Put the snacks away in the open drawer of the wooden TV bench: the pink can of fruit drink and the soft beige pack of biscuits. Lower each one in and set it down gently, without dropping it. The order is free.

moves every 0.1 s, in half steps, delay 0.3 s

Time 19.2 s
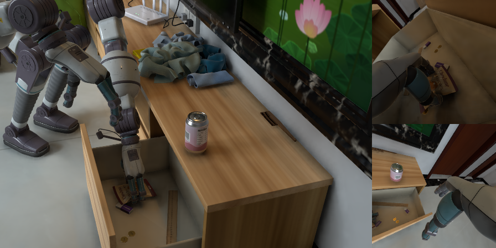C532 R443633480500600500590501456119t521486652i530630654m506630655e312600521 L456757549500600500461500592069t521487653i530396655m506398654e426624652

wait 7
Lt500499500i500499500
Lt500504500i500495500m500495500
Lt500509500i500490500m500490500
Lt500512500i500489500m500488500
Lt500510500i500490500m500490500
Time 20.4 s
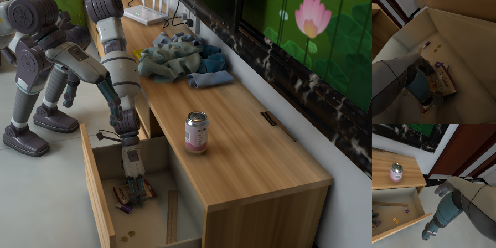C532 R443633480500600500590501456119t521486652i530630654m506630655e312600521 L456758548500600499461501592070t521488653i530396655m506397654e426624652

Lt500505500i500494500m500492501
L500502500t500501500i500498500m500493501
Li500501500m500493501
hold
